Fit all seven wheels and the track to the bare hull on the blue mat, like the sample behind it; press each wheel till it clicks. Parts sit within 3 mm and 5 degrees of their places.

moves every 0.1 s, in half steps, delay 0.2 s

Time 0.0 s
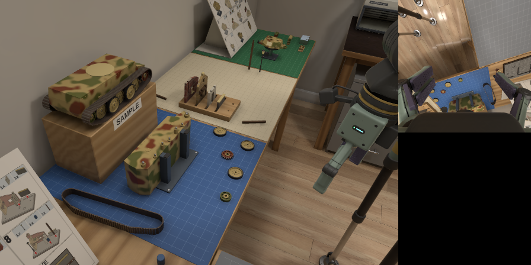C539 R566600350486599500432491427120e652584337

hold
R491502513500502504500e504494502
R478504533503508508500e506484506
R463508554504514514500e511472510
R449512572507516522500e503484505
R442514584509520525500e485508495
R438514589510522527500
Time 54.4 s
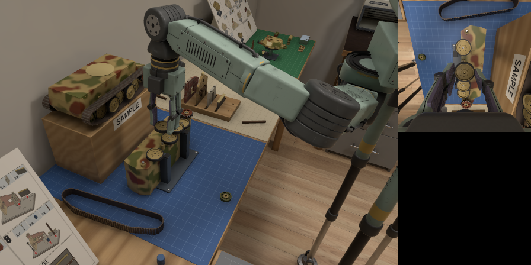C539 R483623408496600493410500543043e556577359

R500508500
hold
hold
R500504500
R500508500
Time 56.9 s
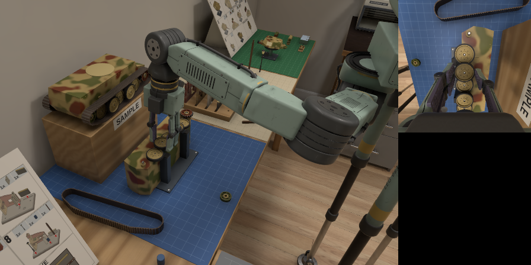C539 R483631408495600492410499543043e556581357

hold
hold
R500500500500500500500
hold
hold
hold
R500500500500500500513
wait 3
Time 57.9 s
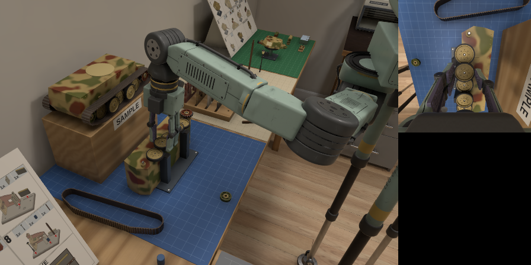C539 R483631408495600493410499543045e556582357

hold
hold
R503492498500500500489
R510470496499500498500
R526458488499504498500
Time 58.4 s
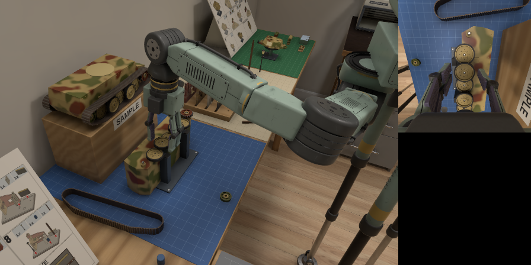C539 R483631408496600493410499543056e557581357

R555468475502514499500
R581492463503520498500e573504451
R589520461505522497500e582520446
R591542461504524495500e585534447
R591554461504524495500e587544450
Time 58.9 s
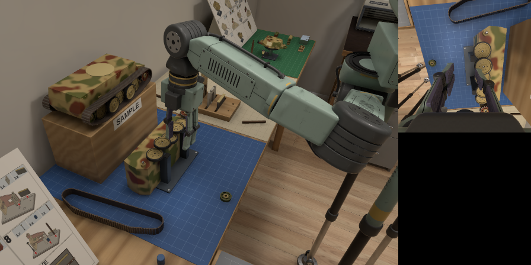C539 R501628400496600495417499556045e571581348

R587558462504522495500e585546458
R584564464504524495500
R572572469504522495500
R554584478504522495500
R535582485502518496500
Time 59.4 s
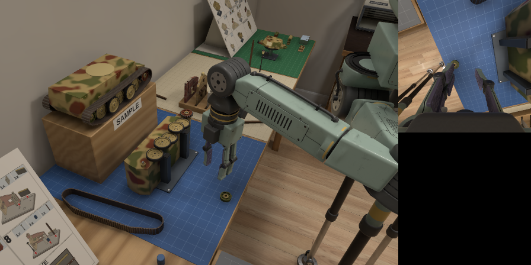C539 R521643391498600499430499571045e594595337

R516566495501510497500e514534496
R504546500e503514498
R500522500e500504500
R500506500
hold
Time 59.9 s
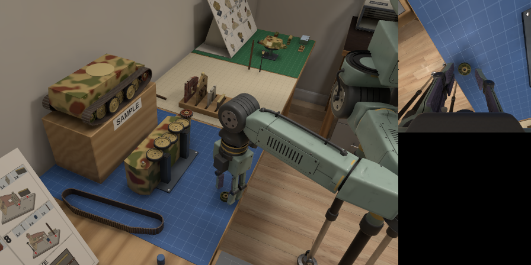C539 R526658389500600500436500577045e599604336

hold
R500506500
R499514498
R499516498
R500512500
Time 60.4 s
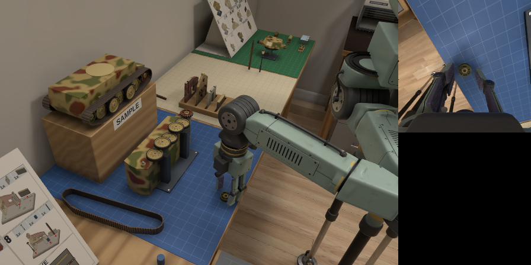C539 R526660389500600500436500577045e599604336

hold
R500502500
R500500500500500500460
R500500500500500500460
R500500500500500500460
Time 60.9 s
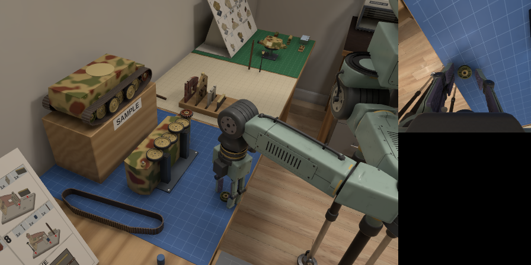C539 R526661389500600500436500577045e599605336

R500500500500500500460
hold
hold
hold
hold
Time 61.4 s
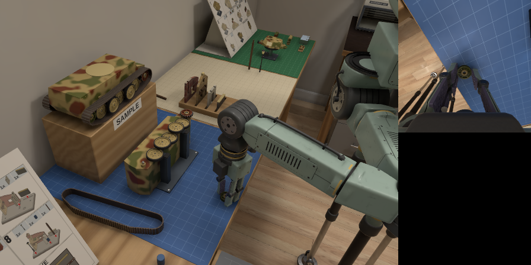C539 R526661389500600500436500577029e599605336

hold
hold
R493478500
R484454501
R465432501
R444424502
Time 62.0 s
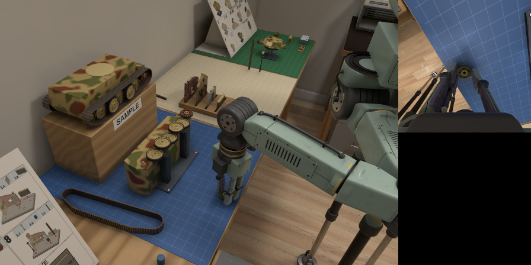C539 R524656389500600500436500577029e597603336

R428420503e436448519
R424426503
R412432503
R408446504
R399456505498500501500
